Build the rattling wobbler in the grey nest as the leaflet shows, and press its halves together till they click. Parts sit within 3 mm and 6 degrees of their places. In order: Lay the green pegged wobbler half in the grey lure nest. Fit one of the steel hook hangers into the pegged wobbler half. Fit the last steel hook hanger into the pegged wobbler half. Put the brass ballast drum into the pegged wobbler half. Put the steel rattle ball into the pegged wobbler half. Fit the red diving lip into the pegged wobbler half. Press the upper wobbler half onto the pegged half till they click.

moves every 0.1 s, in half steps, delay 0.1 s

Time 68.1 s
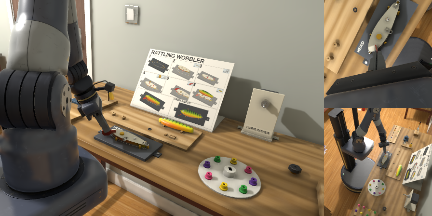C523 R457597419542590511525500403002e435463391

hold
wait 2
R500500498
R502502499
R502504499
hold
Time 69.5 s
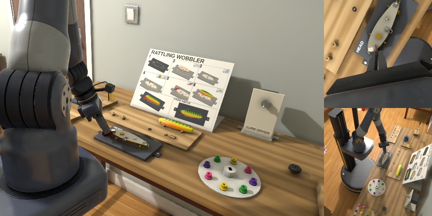C523 R457598419542590511525500403014e435463392

hold
hold
R502488500
R502474500500500500540
R506460501500502500540
R514452503500504500540
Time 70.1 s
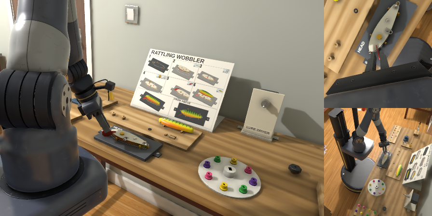C523 R458594419542590511525500403018e436460386

R537448515500512500540
R562450525500522500539
R578460533500528500500
R586470535500528498500
R592480538500530498500
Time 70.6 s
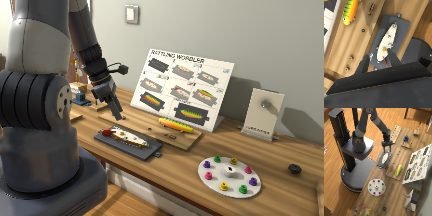C523 R472581425543590504508500400063e443457380

R592486538500530498500
R590492538500530498500
R590496538500530498500
R590502538499530498500
R590506536499530498500
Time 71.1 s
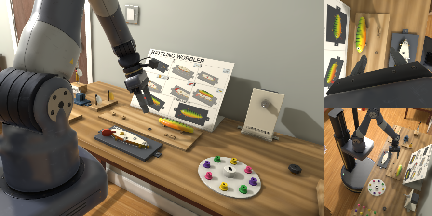C523 R497578436543590491479500402070e455464391

R584512535500530498500
R575520530500528498500
R555528521500522498500
R534532512500516498500
R515528506500508498500
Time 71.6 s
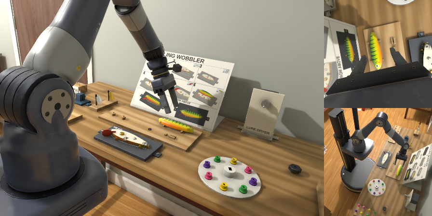C523 R517584445539590480455500411070e467475402

R504520501
R499510498
hold
hold
hold
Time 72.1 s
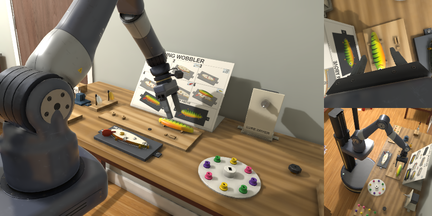C523 R518588445540589479453500412070e468477404

hold
hold
hold
R499498498
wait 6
R500506502500504500490
R501514506
R500524508500504500500
R499528506500506500500
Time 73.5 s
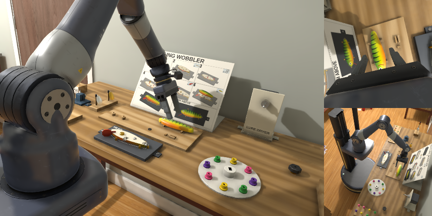C523 R518590446539589478451500413060e468479406

R500524502
R500516500502502500500
hold
R499500498
hold
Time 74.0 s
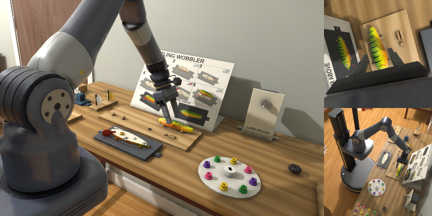C523 R517595447538590477449500414060e469482408

hold
R500508498
R500518498
R500520498
R500514498
R500506498
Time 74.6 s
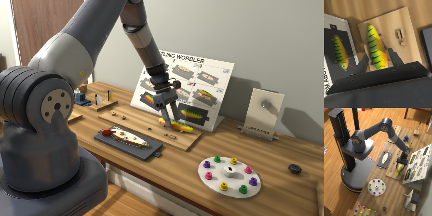C523 R517599447538590477449500414060e470484410

hold
R499500498
R499500498500500500460
R500498498500500500460
R500498498500500500460
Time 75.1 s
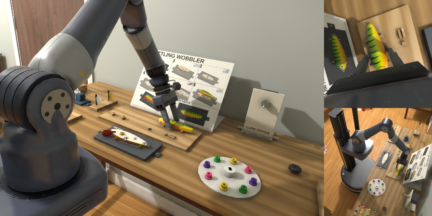C523 R517599447538590477449500414051e470484410

R500498498500500500460
R500498498500500500490
R500498498500500498490
R499500498500500498490
R499500498500500500500
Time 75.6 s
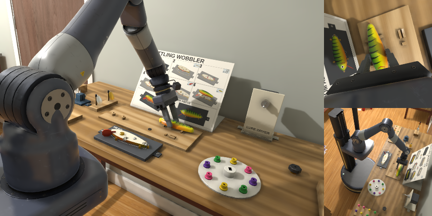C523 R518599447539589477449500414045e470484410

hold
hold
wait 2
R500488498
R497472497
R485454494
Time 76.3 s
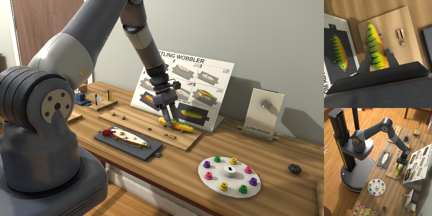C523 R517597447539589477449500414045e469482409

R468442486
R440446475
R416456465
R403470460
R399482459
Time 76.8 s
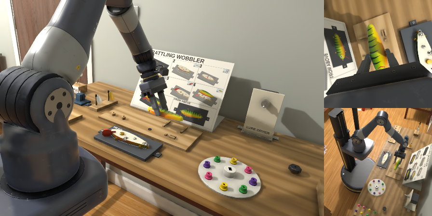C523 R499585440539589478449501414045e458470400

R401496460
R408508464
R429522471
R451532480
R476530488
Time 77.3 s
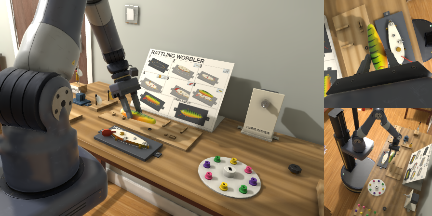C523 R478588432539589477449500414045e447467398

R493524494
R500512498
hold
hold
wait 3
R499500487
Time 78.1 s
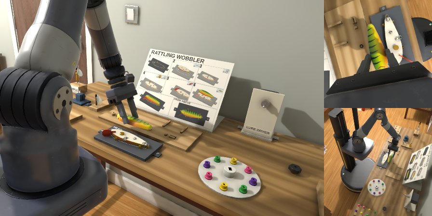C523 R477591431538589477449500414045e447468400

R496502472
R493504453
R490504440
R491506444
R493510459
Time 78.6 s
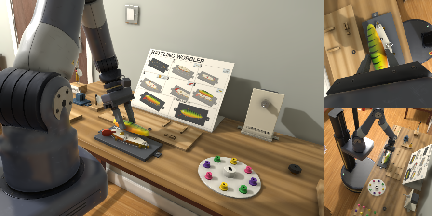C523 R475593420539590478449501414045e447465395

R496514474
R498514489500502500500
R501514496
R502512500
hold
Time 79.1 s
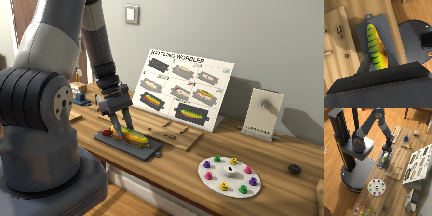C523 R474597417538589477448500414045e447467398

hold
R500500498
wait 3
R500500498
R500502498
R500504498
hold
R500504498
hold
hold
R500508498
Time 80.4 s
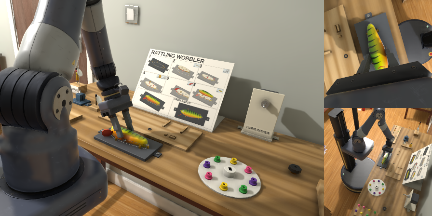C523 R474597417538589477448500414045e447467398

R500512498
R500516498
R500520498
R500522498
R500524498
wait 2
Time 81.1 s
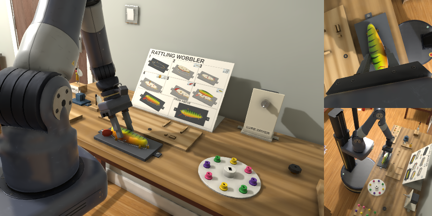C523 R474598417539589477448500414045e447468399

R500518498
R500514498
R500510498
R500506498
hold
R500504498
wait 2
R500510498
R500518498
R500524498
R500530498
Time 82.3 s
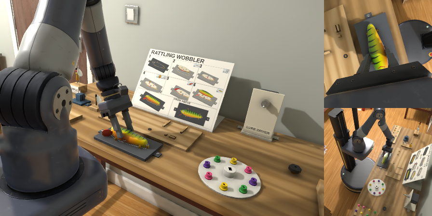C523 R474598417539589477448500414045e447468399

R500532498
R500536498
hold
R502500500500500500500
hold
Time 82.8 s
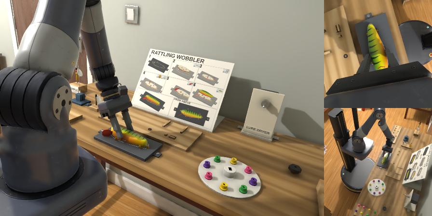C523 R474598417540589476448500414046e446468399

hold
hold
hold
R500498500
R500496500
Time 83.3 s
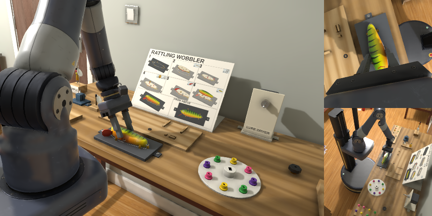C523 R474598417540589476448500414046e447468399

R502494500
R502494500
R500496500
hold
hold
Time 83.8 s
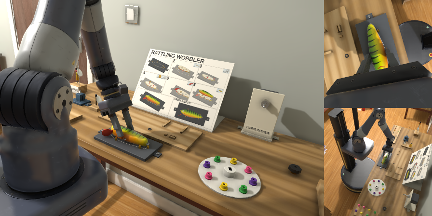C523 R474597417540589476448500414046e446467398

hold
R500502498
R500506498
R500506498
R500504500
hold
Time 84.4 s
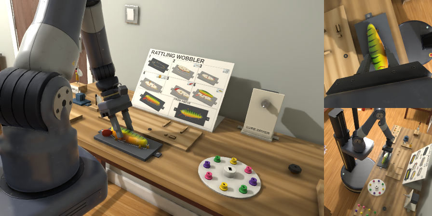C523 R474598417540589476448500414046e446468399

hold
R502502500500500500511
hold
hold
hold
R500500498
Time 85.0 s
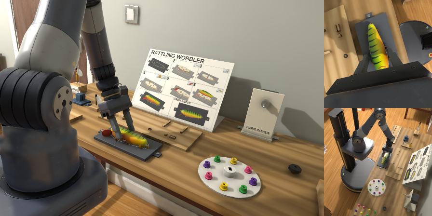C523 R474598417540589476448500414057e447468400

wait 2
R500488498
R500474498502500500514
R500460498
R499450498
R497436495
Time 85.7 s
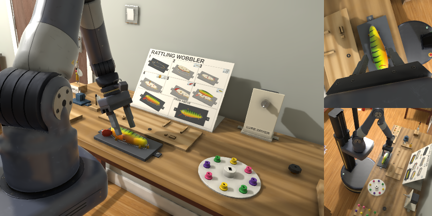C523 R474592417540589477448501414070e445463392

R496428491
R494438482
R489454477
R489476477498500500500
R494492482
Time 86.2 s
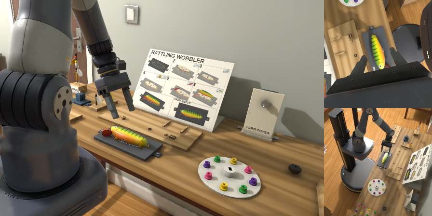C523 R472576413540589477449501414071e443456377

R498498489
hold
hold
R500500500
hold
hold
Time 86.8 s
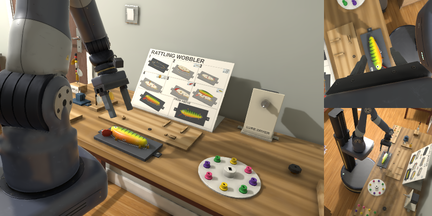C523 R471576411540589476448500414071e442456376

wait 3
R502500500
hold
hold
R500500498
hold
hold
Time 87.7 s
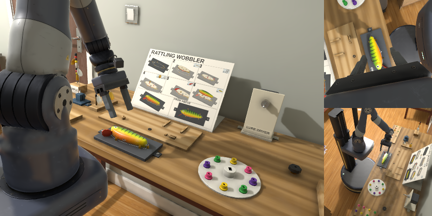C523 R471576412540589476448500414071e442456376

hold
hold
hold
hold
hold
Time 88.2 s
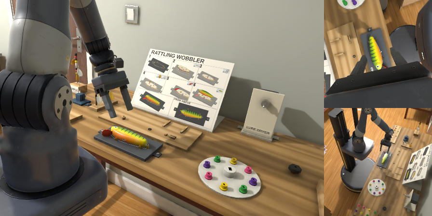C523 R471576412540589476448500414071e442456376

done
